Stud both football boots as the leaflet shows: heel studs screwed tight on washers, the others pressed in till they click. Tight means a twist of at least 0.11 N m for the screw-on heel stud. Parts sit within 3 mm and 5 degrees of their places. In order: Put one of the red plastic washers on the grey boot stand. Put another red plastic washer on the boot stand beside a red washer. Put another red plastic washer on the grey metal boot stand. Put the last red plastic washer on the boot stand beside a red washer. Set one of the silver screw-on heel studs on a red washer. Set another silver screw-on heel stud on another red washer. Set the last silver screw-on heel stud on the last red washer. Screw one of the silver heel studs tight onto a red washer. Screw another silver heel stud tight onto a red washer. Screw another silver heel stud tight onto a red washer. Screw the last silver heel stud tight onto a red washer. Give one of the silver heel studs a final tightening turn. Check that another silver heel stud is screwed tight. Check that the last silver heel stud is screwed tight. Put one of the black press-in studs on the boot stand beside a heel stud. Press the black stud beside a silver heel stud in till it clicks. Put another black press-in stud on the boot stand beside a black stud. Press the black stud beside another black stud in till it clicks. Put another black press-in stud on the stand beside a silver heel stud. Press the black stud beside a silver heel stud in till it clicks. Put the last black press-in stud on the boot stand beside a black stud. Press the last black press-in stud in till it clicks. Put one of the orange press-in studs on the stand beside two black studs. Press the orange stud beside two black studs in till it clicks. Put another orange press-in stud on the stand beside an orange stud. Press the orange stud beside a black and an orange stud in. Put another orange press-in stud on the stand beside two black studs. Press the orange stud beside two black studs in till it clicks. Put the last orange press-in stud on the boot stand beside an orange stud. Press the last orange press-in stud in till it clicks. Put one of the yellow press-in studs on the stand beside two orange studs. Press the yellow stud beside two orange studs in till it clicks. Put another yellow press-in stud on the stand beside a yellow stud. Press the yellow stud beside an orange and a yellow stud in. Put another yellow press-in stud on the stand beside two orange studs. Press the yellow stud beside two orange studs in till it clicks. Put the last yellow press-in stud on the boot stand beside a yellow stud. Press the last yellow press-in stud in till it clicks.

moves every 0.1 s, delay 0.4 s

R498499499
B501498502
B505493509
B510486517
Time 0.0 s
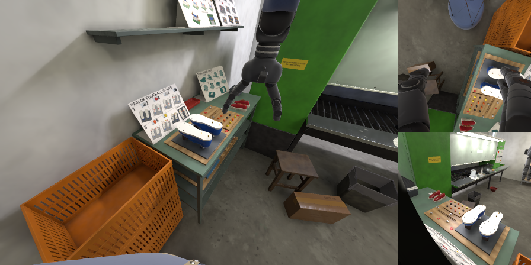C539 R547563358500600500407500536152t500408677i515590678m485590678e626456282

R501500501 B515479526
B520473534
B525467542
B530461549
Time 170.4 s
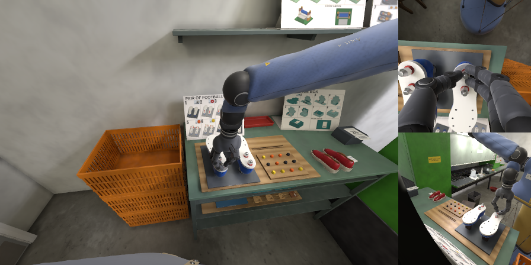C539 R526623344500600500400500496004t500484676i515510678m485512677e624496319

R499499499500533499500
R499499500500514500500
hold
hold
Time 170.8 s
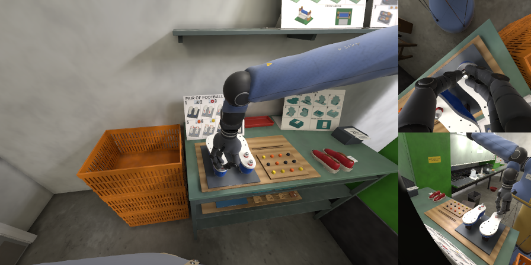C539 R526623343499600500422499563004t500484676i515510678m485512677e626499320

Ri500490496m500493498
Rt500505498i500495498m500496499
R500498500500499499500t500501500i500500501m500499500
R500495500500488499500t500498500i500502500m500502500
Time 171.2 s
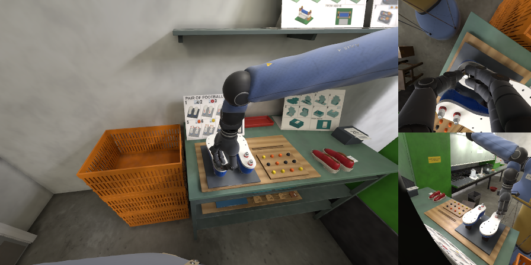C539 R526623343499600500444500583004t500484676i515510678m485512677e626501320

R500492500500469500500t500497500i500503500m500503500e500491495
R500490500500456500500t500496500i500503499m500504500e500487493
R500493500500452500500t500496500i500508499m500505500e498489495
R498497500500452500500m500505500e498493497
R498499501500453500500
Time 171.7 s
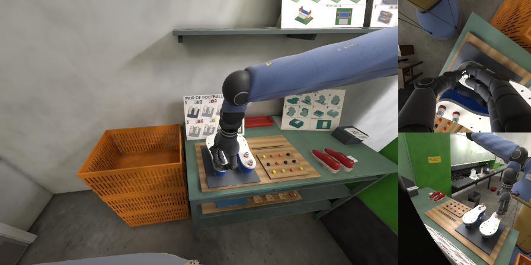C539 R526623343500600500439500579006t500483676i515512679m485513678e626500320

R499499501500453499500
R499499501500452499500m500502500e497492498
R498499500500453500500m500501500
R498498500500453500500m500501501e498492497
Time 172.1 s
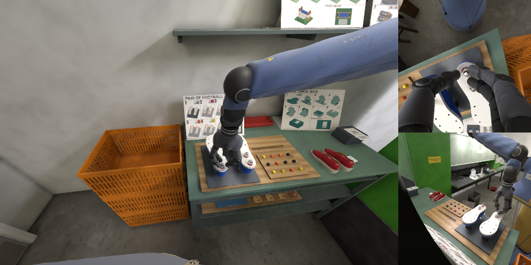C539 R526620343500600500403500524016t500479676i515518678m485518677e625495318

R498499500500452500500
R498499500500451500500e497492497
R497499500500451500500
R498498500500451500500
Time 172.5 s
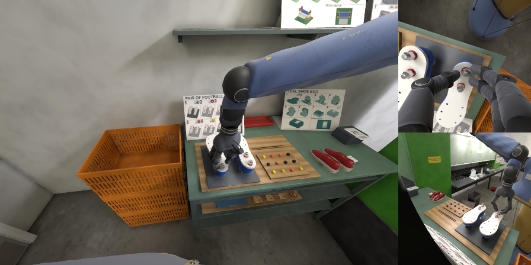C539 R526620344500600500410500455019t500479676i515521678m485520677e623492317

R498499500500450500500e497492497
R497499499500450500500
R497499499500451500500e495492497
R498499499500451500500
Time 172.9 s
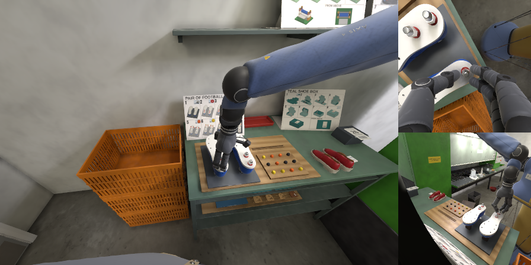C539 R526620344500600500463500407020t500479676i515521678m485521678e620488316

R498499499500450500500e496492497
R498499498500450500500
R498499498500451500500e498491496
R498499499500451500500
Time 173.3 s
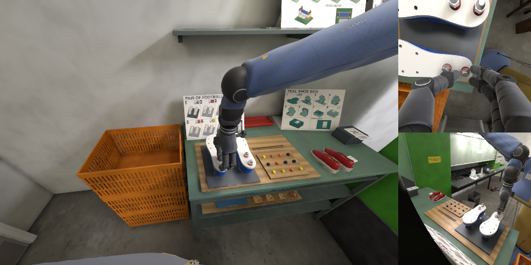C539 R526620344500600500534500406020t500479676i515521678m485521678e618484315

R498498499500451500500
R498499498500451500500e498492496
R499499498500450500500
R499499499500450500500e496492496
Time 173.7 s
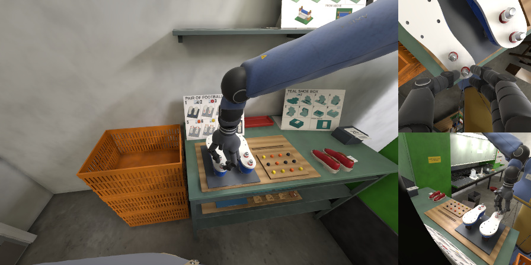C539 R525620344500600500589500454020t500479676i515521678m485521678e615480314

R499500499500451500500
R500502499500451500500e496494497
R500503499500451500500
R499504499500451500500e495496499
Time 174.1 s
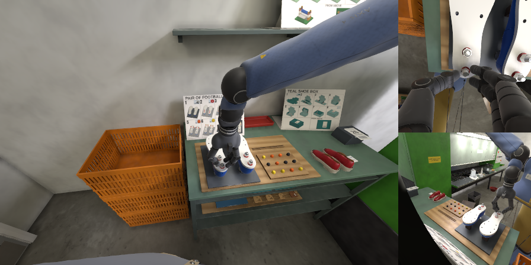C539 R525620343500600500597500525020t500479676i515521678m485521678e613476313

R499505498500457500500t500504501i500495500m500495500e496497500
R499503499500475500500e498499501
R499500499500494500500t500504500m500494500
R499499499500508500500t500506500i500495500m500494500
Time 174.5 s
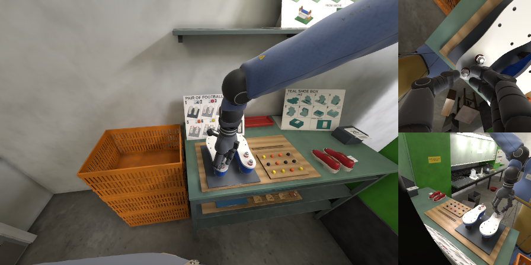C539 R526621343500600500555500584020t500479676i515521678m485521678e610473311

R498499499500519500500t500501500i500495500m500494500
R498499500500533500500i500495500m500494500
R498499501500544500500i500500499m500494499e506509504
R498499500500548500500t500505498i500499499m500497498
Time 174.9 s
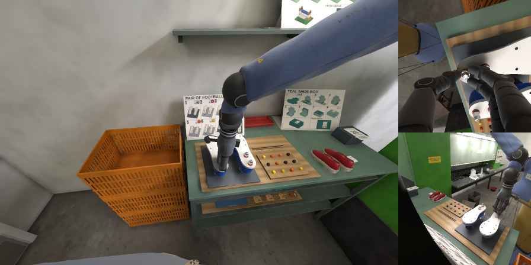C539 R526623343500600500518500598012t500482677i515516678m485516678e609472311

R498499500500548500500t500511496i500496498m500495497
R498499500500548500500t500515494i500492497m500492496e507511504
R498499501500549500500t500515494i500491497m500491496
R499500501500549499500m500491496e506510504
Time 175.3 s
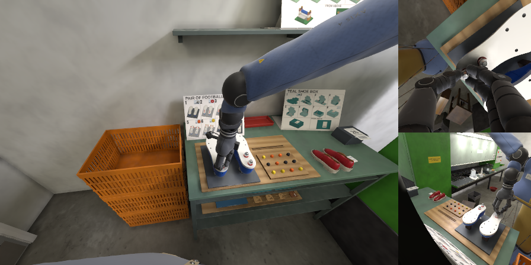C539 R526623343500600500559500581008t500482677i515513678m485512679e611475312

R500500501500548499500
R499500501500548500500e505511504
R500500500500548500500
R500500500500548500500
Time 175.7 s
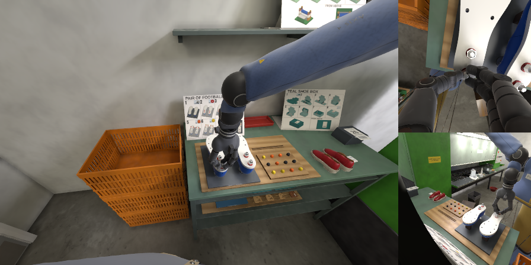C539 R525623343499600500598501522004t500485677i515512677m485511678e614479314

R500500500500549499500e507509503
R500500500500549499500
R500500499500548499500e505509503
R501500499500548500500
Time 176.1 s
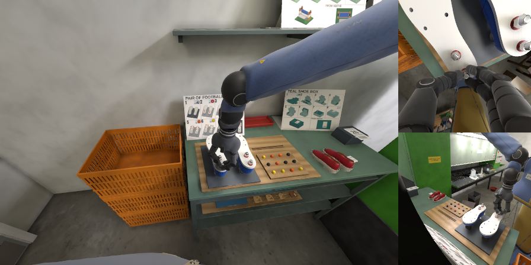C539 R525623344500600500588500452004t500485677i515512677m485511678e616483315

R500500499500548500500e507510502
R500500499500548500500
R500500498500548499500
R500500498500548499500e506510503
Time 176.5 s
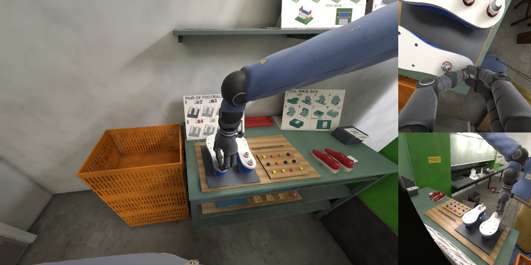C539 R526623344500600500534500406004t500485677i515512677m485511678e618486317

R500500498500548500500
R500500498500549500500e506509502
R499500498500549500500
R499500498500548500500e505509502
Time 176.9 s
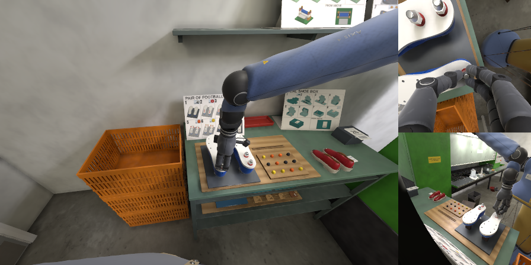C539 R526623344500600500464500407004t500485676i515512677m485511678e621490318

R499500498500548500500
R498499498500548500500
R498500498500548500500e505509502
R498500498500548500500
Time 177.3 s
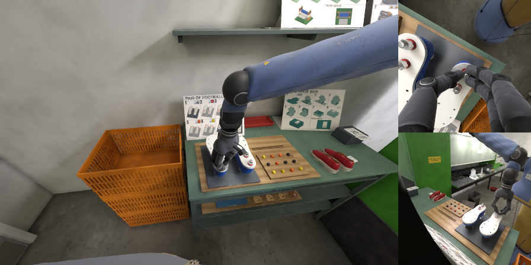C539 R527623344500600500411500454004t500485676i515512677m485511678e623494319

R498499498500548500500
R498500499500549500500e504509502
R498500499500541500500
R498499499500523500500
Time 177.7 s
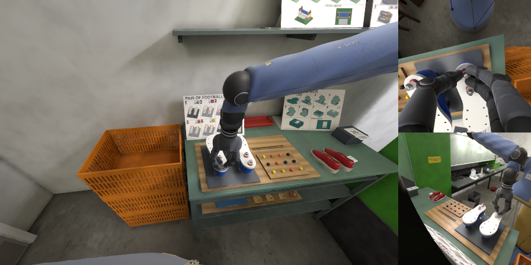C539 R527623343500600500403500523004t500486676i515512677m485512678e624497319

hold
hold
R499498500t500510496m500492497
R499497500500495500500t500504498i500497499m500496499
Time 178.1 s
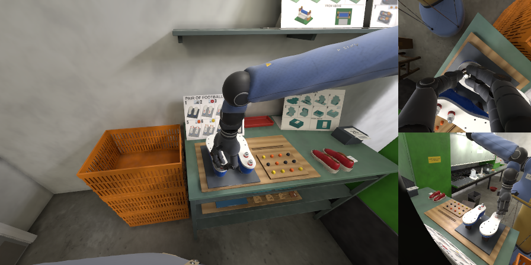C539 R526623343500600500439500579004t500486676i515512677m485512678e626500320

R499494500500479500500t500499500i500501500m500501500
R499490501500462499500t500498500i500502500m500502500e498488495
R499491500500454499500t500497500i500503500m500504500e497487495
R498495500500453500500t500494500i500506500m500508500e498490496
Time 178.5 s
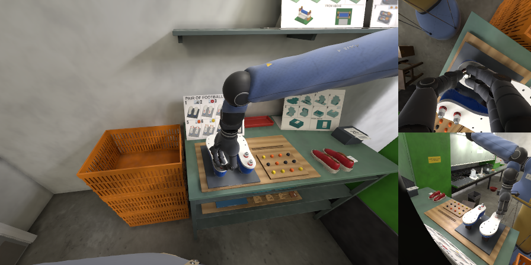C539 R526623343500600500444500583004t500486676i515512678m485511678e626501320

R499498500500453500500i500506500m500507500e499493497
R499499501500453500500t500496500i500505500
R499500500500453500500e498495497
R499499500500452500500
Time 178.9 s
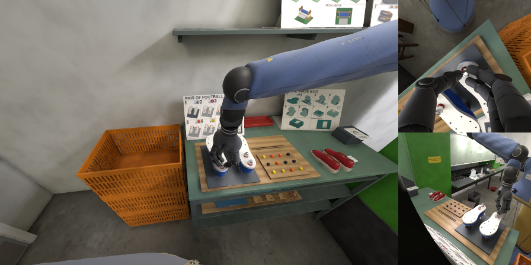C539 R526620343500600500413500548007t500484676i515514678m485513678e625497319

R498498500500452500500e497493497
R498499501500452500500
R498499501500452500500e496493498
R498499500500451500500
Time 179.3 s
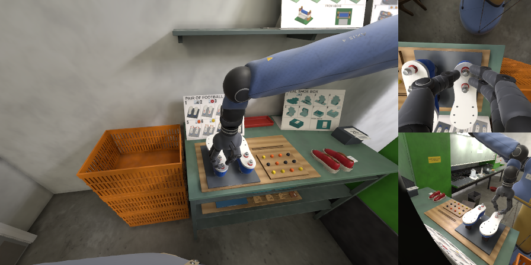C539 R527620344500600500402500481019t500479676i515520678m485520678e624493318

R497499500501451500500e496492498
R498499499501451500500
R497499499500450500500e496492497
R497499499500450500500
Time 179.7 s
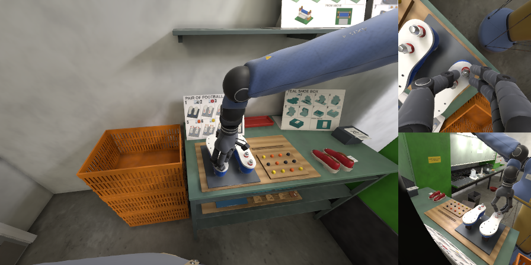C539 R526620344500600499439500421019t500478676i515520678m485520678e622490317

R498499500500451500500
R498499499500451500500e496492497
R498499499500451500500
R498498498500451500500
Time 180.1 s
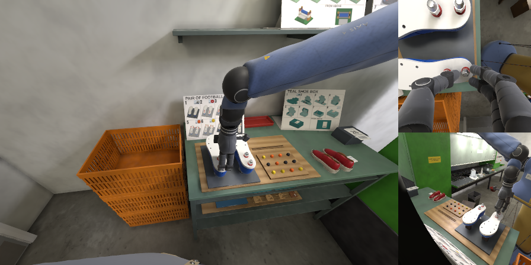C539 R526620344500600500508500400020t500478676i515520678m485520678e619486316

R498499498500451500500e496492497
R498499499500450500500
R498499499500450500500
R499499498500451500500e496492496
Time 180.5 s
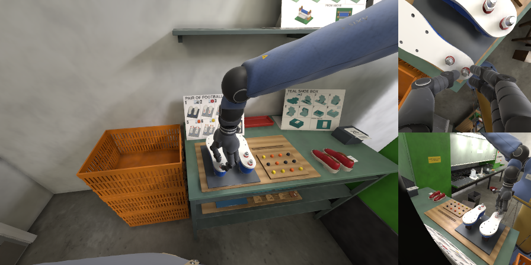C539 R525620344500600500573500431020t500478676i515520678m485520678e617482315

R499499498500451500500
R499499498500450500500e496492496
R499501499500451500500
R500502499500451500500e496494497
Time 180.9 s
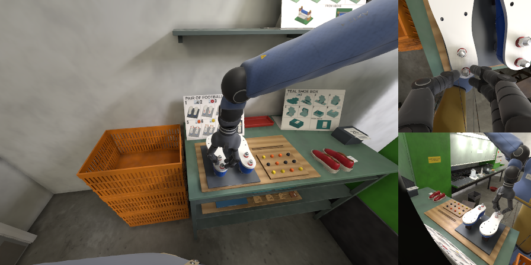C539 R525620344500600500600500498020t500478676i515520678m485520678e615479314

R500504499500451500500
R500505499500451500500t500501500i500499500m500498500e495496499
R499504499500465500500t500505500i500496500m500495500e497498500
hold
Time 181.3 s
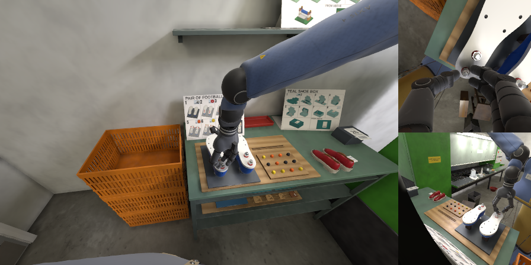C539 R525621343500600500575500566020t500478676i515520678m485520678e612475312

R498499499500503500500t500505500i500496500m500495500
R498499499500513500500t500502500i500495500m500495500
R498499500500526500500t500499500m500499500
R498499500500539500500t500499500i500495500e506508504
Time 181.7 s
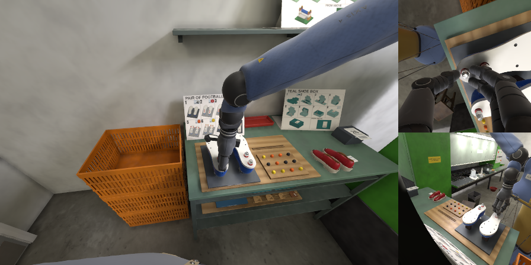C539 R526623343500600500520500598017t500479676i515519678m485519678e609472311

R498499500500546500500i500495500m500501500
R498499500500548500500i500495500
R499500500500548500500i500495500e507510503
R499500500500548500500t500504499i500497499m500496499
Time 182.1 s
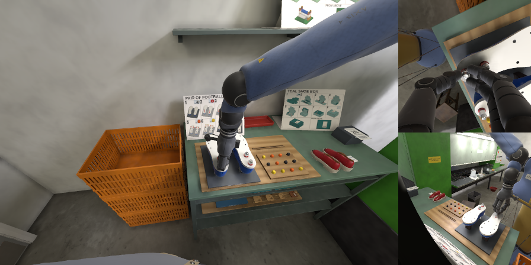C539 R526623343500600500537500593009t500483677i515514678m485514678e610474312

R498500499500548499500t500509496i500494497m500493497
R499500499500548499500t500514494i500491495m500489496e506511505
R498501500500549500500m500491497
R499501500500549500500i500491496m500492497e507511504
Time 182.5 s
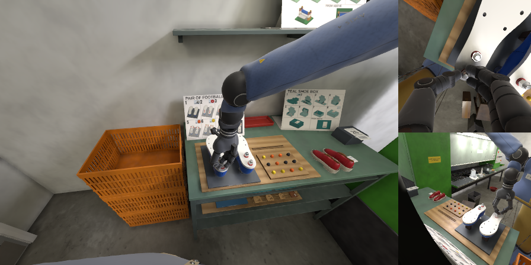C539 R525623344499600500588501548009t500481677i515511679m485515678e613477313

R499500500500550500500t500511496
R499500500500550499500i500493497
R499500499500550499500e506511504
R499500499500550500500
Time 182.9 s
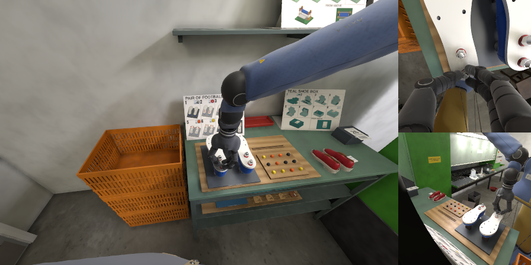C539 R525623344500600500597500478004t500484675i515509677m485512677e615482315

R500500499500549500500e507510502
R500500499500548500500
R499500499500548500500e507510502
R499500499500548500500
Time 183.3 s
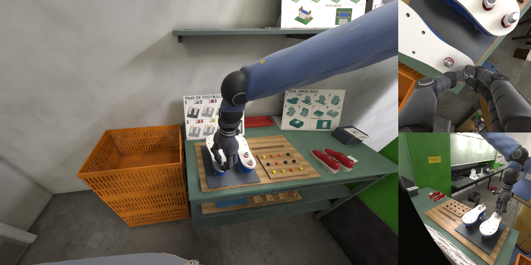C539 R525623344500600500557500418003t500485676i515508677m485512677e617485316

R499500499500548499500
R499500499500548499500e505510503
R499500499500548500500
R499500498500547500500e506510502
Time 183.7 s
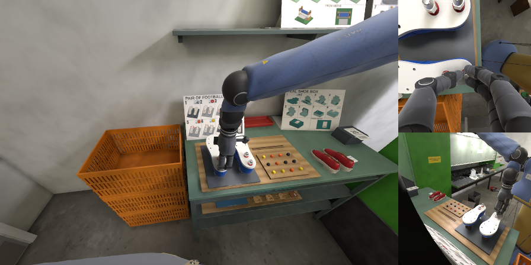C539 R526623344500600500488500401003t500485676i515508677m485512677e620489317

R499500499500547500500
R499500499500548500500e505507501
R499500499500548500500i500494498m500491496
R498500499500548500500
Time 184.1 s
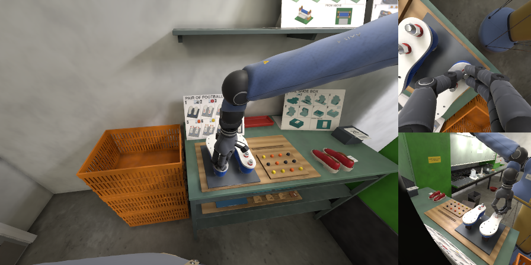C539 R527623344500600500426500433003t500485676i515508677m485512677e622493318

R498500499500548500500e505511502
R499500499500548500500
R498500499500548499500e504509503
R498500499500548499500
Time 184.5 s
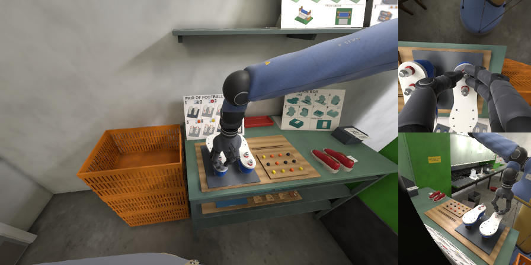C539 R527623344500600500400500497003t500485676i515508677m485512677e624496319

R498500499501547500500e504507501
R499500500501532500500
R500500500500513500500
hold
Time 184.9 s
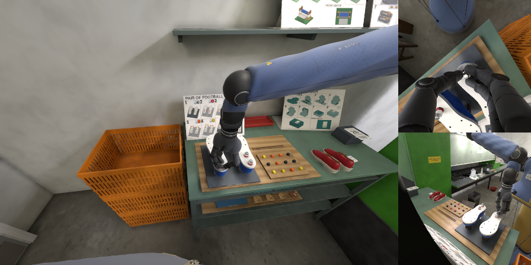C539 R526623343500600499423500563003t500485676i515508677m485512677e625500320

hold
Rt500506498i500496499m500494498
Rt500501500i500499500m500499500
Rt500499500i500501500m500501500
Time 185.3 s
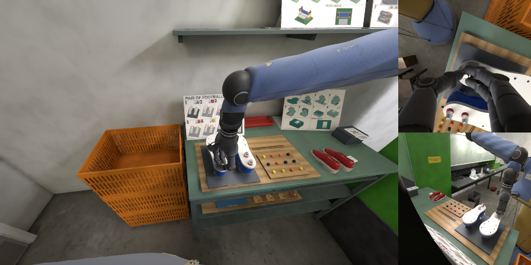C539 R526623343500600500460500591003t500485676i515508677m485512677e626501321

Rt500498500i500503500m500503500
Rt500497500i500504500m500504500
Rt500495500i500509500m500506500
Rt500494500i500512501m500506500
Rt500497500i500514502
Ri500511502
R498499499i500504501
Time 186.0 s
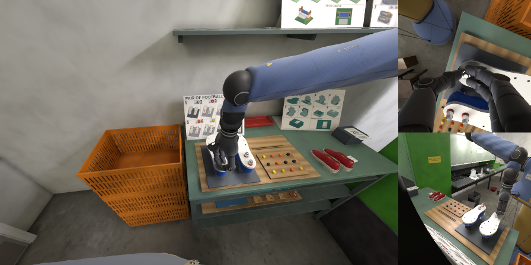C539 R526623343499600500460500592007t500482676i515509677m485515677e626502320

Ri500499500m500501501
R498498499i500497500
R498497499500498500500i500497500m500500501
R499496499500495500500
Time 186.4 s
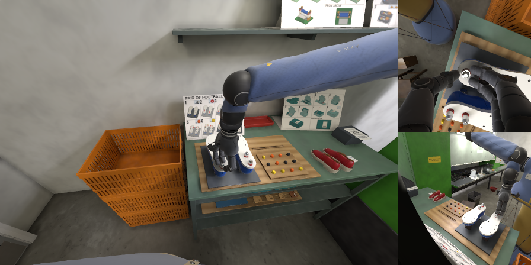C539 R526623343499600500460500591021t500478676i515523678m485520677e626502320

R499495500500486500500
R499493500500470499500
R499491500500457499500e500488495
R500489501500452500500e499487493
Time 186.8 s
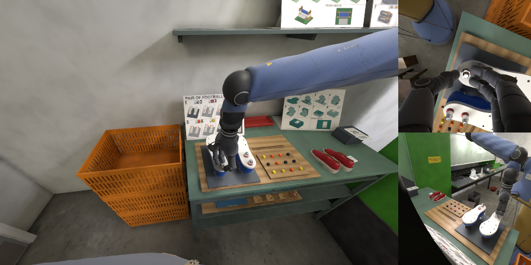C539 R526623343499600500459500591021t500478676i515522678m485521678e626501320

R501488501500452500500e502487491
R508491505500454500500e506490490
R515495509500456500500e511493489
R521498512500457500500e511488485
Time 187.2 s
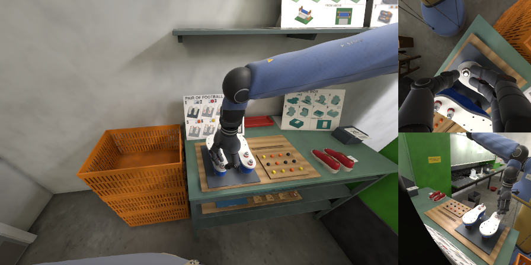C539 R526620343500600500426500567020t500478676i515521678m485521678e625498319

R527498514500459500500e512486482
R530498516500460500500e514492483
R531498517500460500500e516496484
R531499517501461500500e515497485
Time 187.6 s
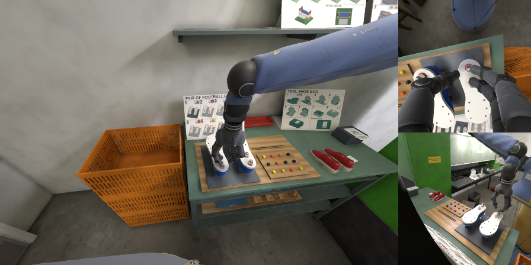C539 R530617346500600500400500505020t500478676i515521678m485521678e627493315

R531499517501461500500e514497486
R527499514501459499500e510496489
R524499513501458499500e507495490
R517498510500456499500e503493492
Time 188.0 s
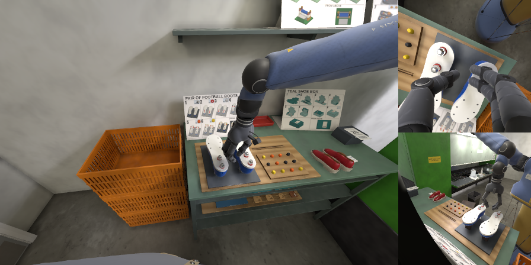C539 R543617352499600499415499447020t500478676i515521678m485521678e633488308

R508498505500453499500e499493495
R502498502501452500500e496492497
R498499500501452500500
R498499499501451500500
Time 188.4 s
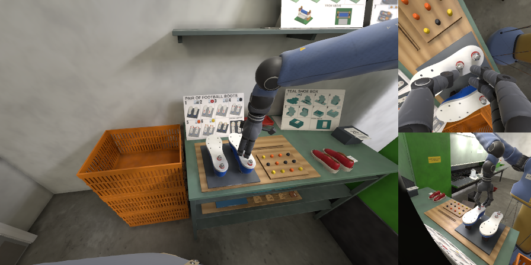C539 R555617359500600500460500408020t500478676i515521678m485521678e637486302

R498499499500451500500e493490498
R498498499500452500500
R498499498500452500500
R498499498500451500500e493491497
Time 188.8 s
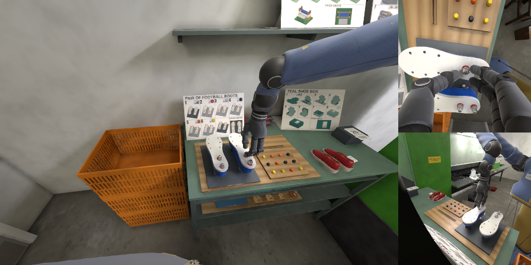C539 R558617361500600500529500404020t500478676i515521678m485521678e636482301

R499499499500451500500
R498498499501452500500
R499498498501452500500e493490497
R499499498500452500500
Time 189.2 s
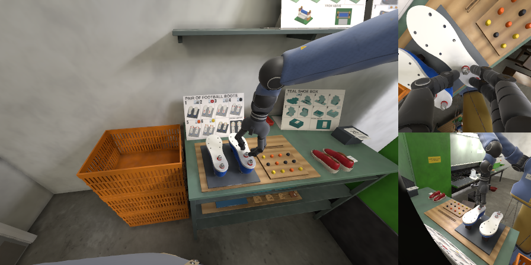C539 R557617361500600500585500447020t500478676i515521678m485521678e632478300

R499499498500451500500
R499499499500451500500e491491498
R499498499500457500500
R499499499500474500500
